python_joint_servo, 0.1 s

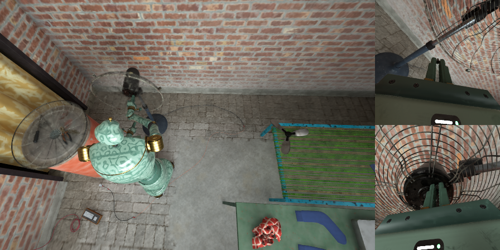R joints 50 -5 -67 56 -34 -76 28, 664 2 996, 99 -16 2, 1 -4 -100, 9. L joints 29 15 -81 54 -67 -50 12, 507 84 721, 93 -26 -25, -3 -74 67, 9. Torso joints 378. Base. Camera -331 -459 2359, 40 -2 -91, -14 -99 -4
right.servo_j([0.880, -0.092, -1.176, 0.970, -0.593, -1.322, 0.480])
right.gripper.move(0.009)
left.servo_j([0.513, 0.264, -1.415, 0.949, -1.170, -0.878, 0.217])
left.gripper.move(0.009)
torso.move(0.378)
base.move(0.000, 0.000, 0.000)

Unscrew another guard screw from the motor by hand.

right.servo_j([0.938, -0.071, -1.296, 0.969, -0.474, -1.392, 0.066])
right.gripper.move(0.000)
left.servo_j([0.513, 0.265, -1.415, 0.951, -1.168, -0.879, 0.214])
left.gripper.move(0.000)
